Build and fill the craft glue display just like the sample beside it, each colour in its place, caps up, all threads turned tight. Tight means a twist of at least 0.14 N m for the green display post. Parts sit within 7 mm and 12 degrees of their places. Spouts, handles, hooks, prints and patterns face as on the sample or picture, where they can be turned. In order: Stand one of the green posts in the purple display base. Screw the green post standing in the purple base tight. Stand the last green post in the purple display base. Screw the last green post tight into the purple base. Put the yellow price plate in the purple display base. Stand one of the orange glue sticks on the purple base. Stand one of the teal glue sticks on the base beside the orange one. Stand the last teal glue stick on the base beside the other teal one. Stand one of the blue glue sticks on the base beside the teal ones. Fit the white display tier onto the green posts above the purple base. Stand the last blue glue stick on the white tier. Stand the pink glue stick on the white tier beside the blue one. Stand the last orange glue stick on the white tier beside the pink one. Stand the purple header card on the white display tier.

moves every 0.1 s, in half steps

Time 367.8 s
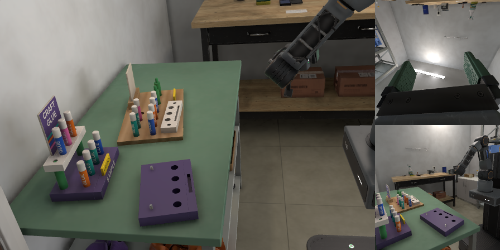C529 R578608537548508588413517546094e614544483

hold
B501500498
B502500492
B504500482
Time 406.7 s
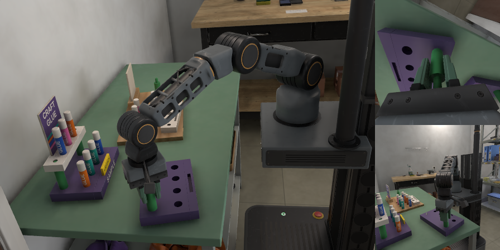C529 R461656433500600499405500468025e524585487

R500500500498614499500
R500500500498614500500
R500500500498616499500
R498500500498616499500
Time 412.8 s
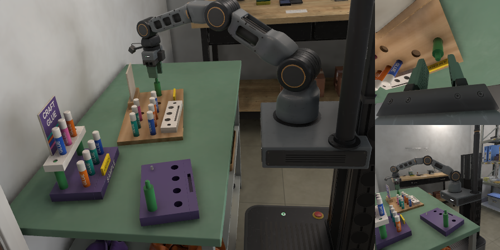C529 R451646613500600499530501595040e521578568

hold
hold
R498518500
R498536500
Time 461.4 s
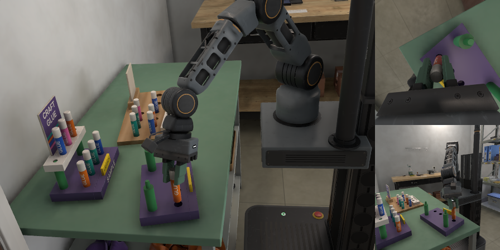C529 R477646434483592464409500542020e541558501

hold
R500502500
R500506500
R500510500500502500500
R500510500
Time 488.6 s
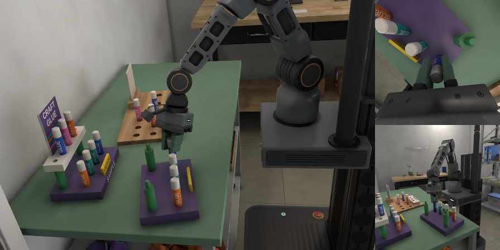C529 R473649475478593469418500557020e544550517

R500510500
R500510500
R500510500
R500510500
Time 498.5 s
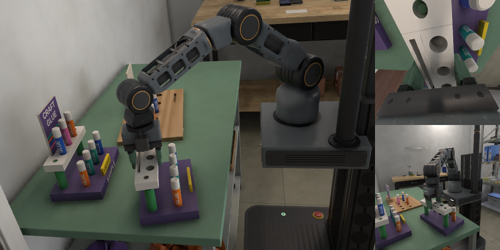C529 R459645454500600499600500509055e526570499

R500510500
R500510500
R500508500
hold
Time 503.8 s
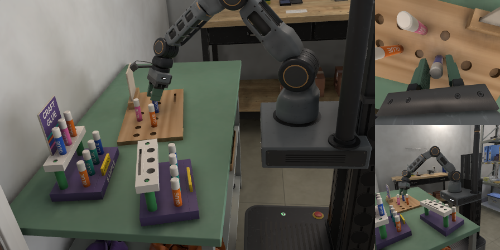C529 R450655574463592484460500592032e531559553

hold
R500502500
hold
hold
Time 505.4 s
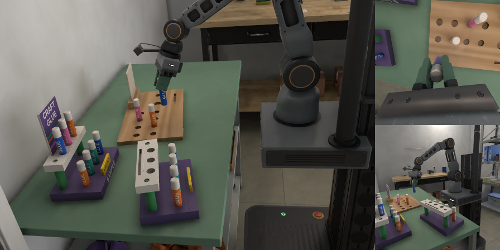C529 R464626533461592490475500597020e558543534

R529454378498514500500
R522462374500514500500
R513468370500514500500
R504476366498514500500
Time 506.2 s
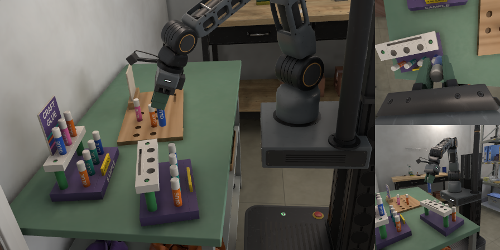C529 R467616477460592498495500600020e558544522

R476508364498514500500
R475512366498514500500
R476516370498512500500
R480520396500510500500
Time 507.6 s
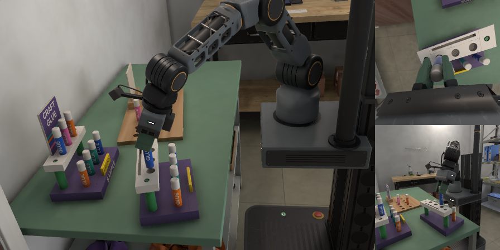C529 R461623443460592503508500600020e541559498

R500510498
R500510498
R500510500
R500512500
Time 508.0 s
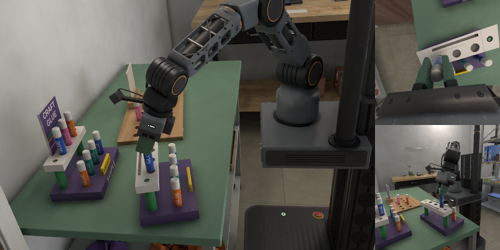C529 R461626442460592502507500600020e541559498

R500510500
R500510500
R500510500
R500510500
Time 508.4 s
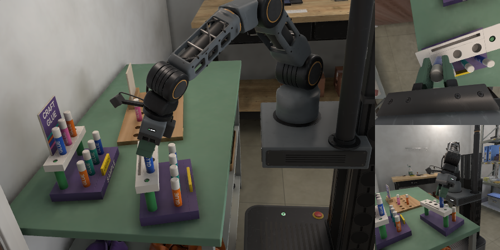C529 R461628442460592502507500600020e540560497

R500510502
R500510502
R500510500
R500510500
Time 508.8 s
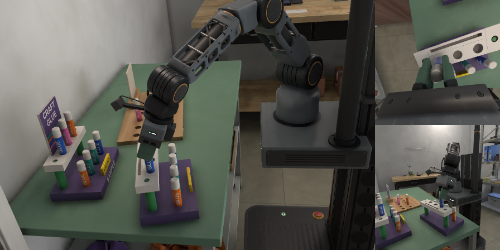C529 R461630442460592502507500600020e540560497

R500508500
R500506500
hold
hold
R500500500
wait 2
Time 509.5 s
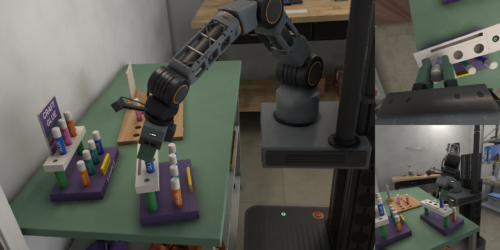C529 R461631442460592502507500600020e540560497

hold
R500500500500500500510
hold
hold
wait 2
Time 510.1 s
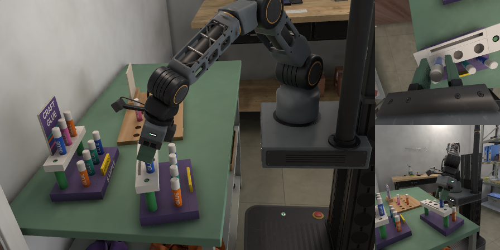C529 R461631442460592502507500600030e540560497

hold
R500498500
R502484500
R504464501
R507430504
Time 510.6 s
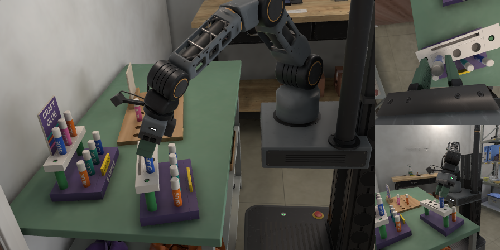C529 R461625442460592502507500600030e541559498

R507404511
R505390530
R500398553500500500503
R493434584
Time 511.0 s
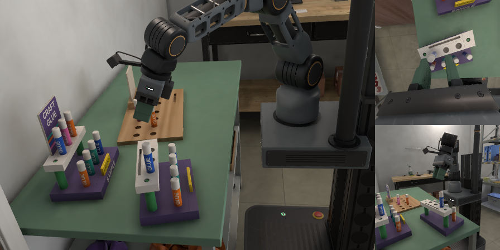C529 R462604450460591502506501600030e545554504

R484474606
R480508618
R479526620502502500500
R477536620
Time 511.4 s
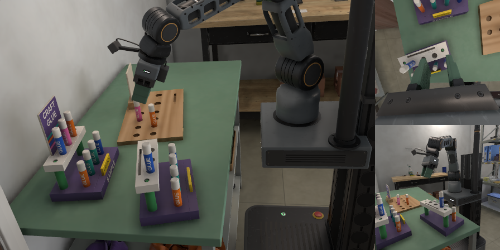C529 R457606476460592503507500600033e550548515

R474538619
R477538620
R479536620
R477536620
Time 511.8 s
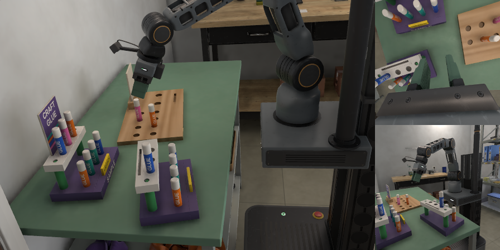C529 R452614502460592503507500600033e551546523

R476536618
R476538618500502500500
R476536618
R477536620
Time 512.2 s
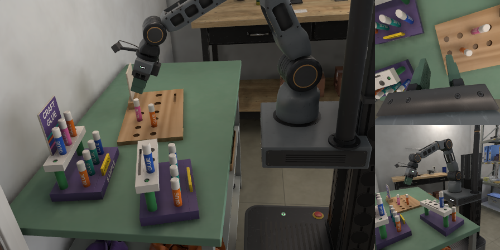C529 R447622527460591503508501600033e547547530

R477538620
R476540618
R477546612
R478556598
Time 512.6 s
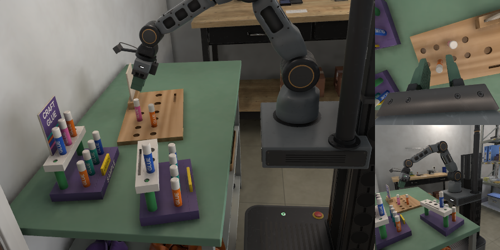C529 R442631552460591503508501600033e540551537

R479564577
R484554545
R492538516
R498518500
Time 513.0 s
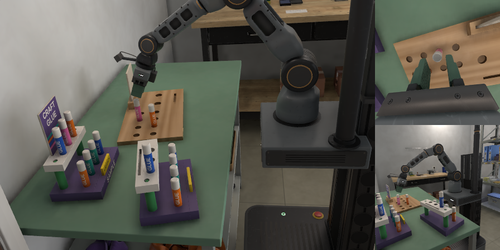C529 R439642561460591503508500600033e532556542

hold
R500500500
hold
R500502500
R496514499
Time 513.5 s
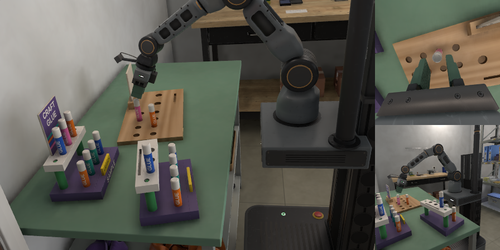C529 R439642561459591503508500600033e532556542

R492530500
R488548501
R486554501
R487548499
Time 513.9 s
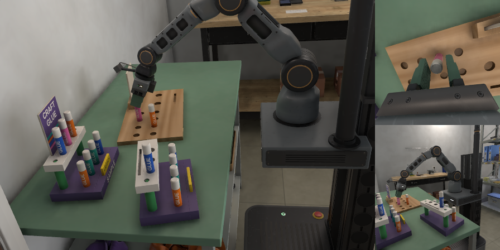C529 R436652561460591503508500600033e527560543

R492534500500502502484
R496516499
R500504500500500500500
R500500500
hold
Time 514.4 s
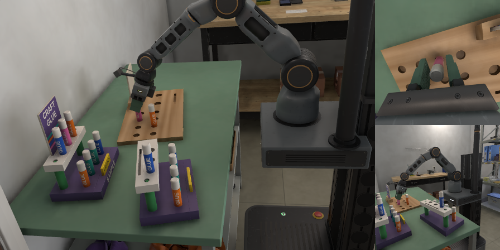C529 R435656561459591504509500600033e524562544

hold
hold
hold
hold
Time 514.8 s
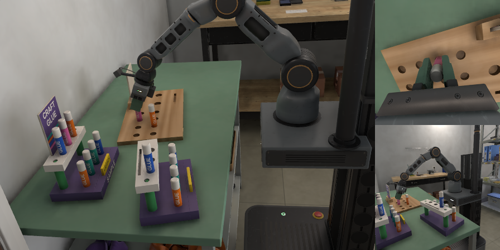C529 R435656561459591504509500600020e524562544

hold
R500498500
R500484500
R501468498
R506452480500498500500
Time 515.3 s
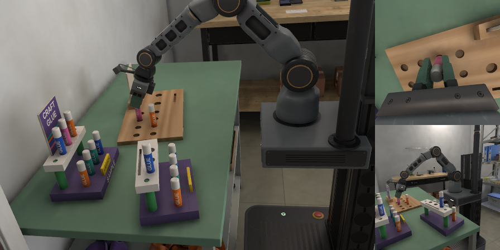C529 R435651560459591503509500600020e526561543

R510442456500496500500
R517438422500492500500
R524440394500490500500
R527446379500488500500
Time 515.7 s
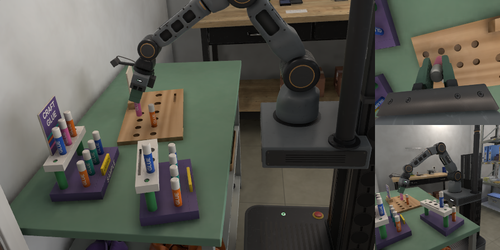C529 R440638542459591501503500600020e534554537

R528450374500488500500
R526456375500488498500
R528458372498488499500
R527462370498488500500
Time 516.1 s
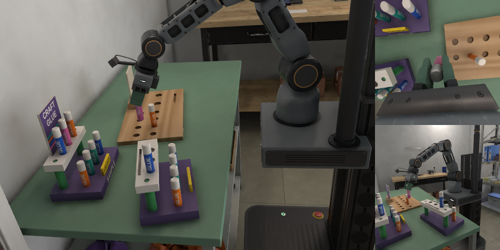C529 R446629515459591497494500600020e543549528

R529466370500486500500
R529470368500486500500
R527472368498488500500
R529476368498488499500
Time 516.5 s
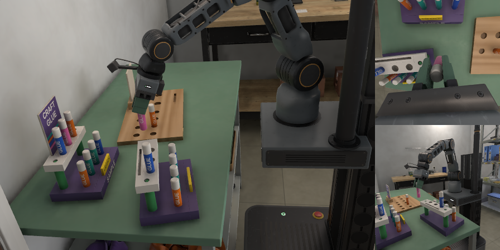C529 R452622486459591494485500599020e547548521

R529482368500486498500
R527488370500486500500
R527494377498488500500
R521506405498490500500
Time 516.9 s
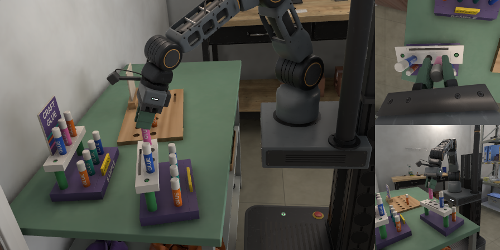C529 R459620460461591490475500597020e546550512

R514516437
R505518470
R502514489500498500500
hold
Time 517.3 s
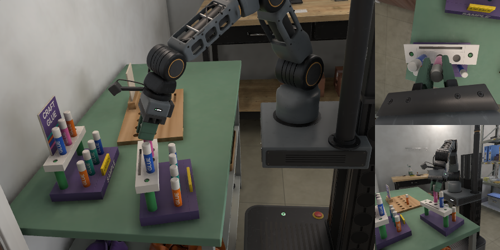C529 R460623453461591489473500596020e545552508

hold
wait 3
R499502502
R499506502
R498510500
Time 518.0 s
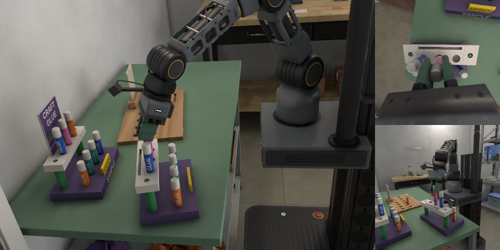C529 R460624454461591489473500596020e544553508

R500512500
R500510500
R500510500498500500500
R500510500
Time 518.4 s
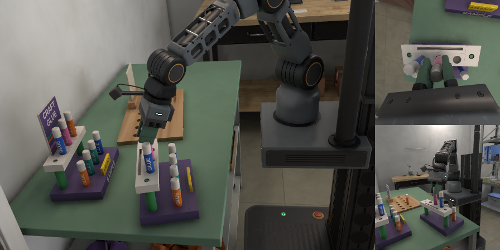C529 R460626454461591489473500596020e544553507

R500510500
R500510500
R500510500
R500510500
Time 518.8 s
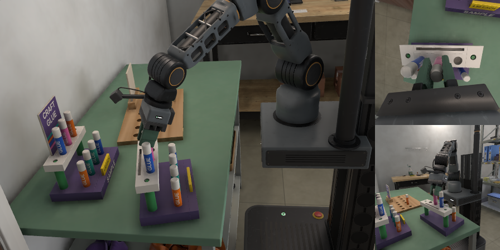C529 R460629454461591488473501596020e543553507

R500510500
R500510500
R500510500
R500508500
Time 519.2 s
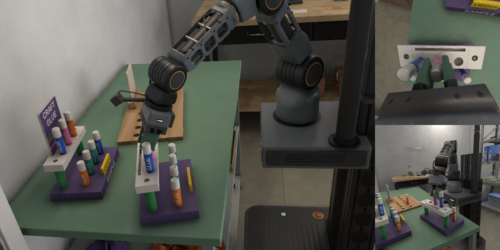C529 R460631454461591488473501596020e543554507

hold
hold
R500500500
hold
hold
hold
R500500500500500500510
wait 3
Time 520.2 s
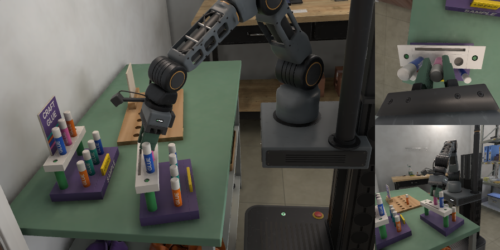C529 R460631454461591488473501596025e543554507

hold
hold
R500494500
R502480501
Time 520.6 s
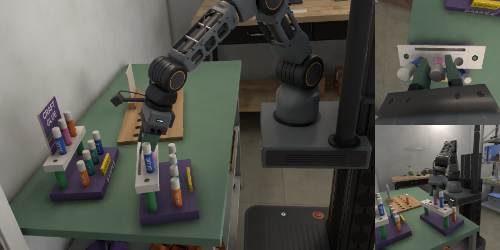C529 R460630454461591488473501596030e543554507

R505456505
R508422508
R508398519500498500500
R509394539
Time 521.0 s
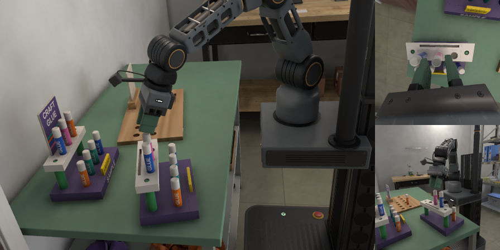C529 R461615456461591488473501596030e548550511

R506414562500496498503
R500456588501492498500
R494498606502490500500
R492530615500490500500
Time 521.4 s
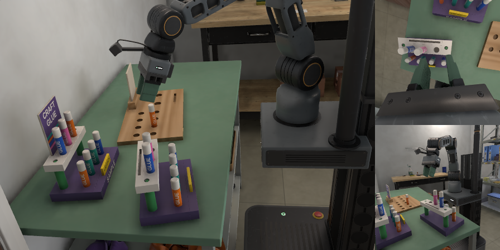C529 R461605473462591486468500595033e554546520

R492546615500490500500
R490552615501490498500
R490552615501490498500
R490552615502490500500
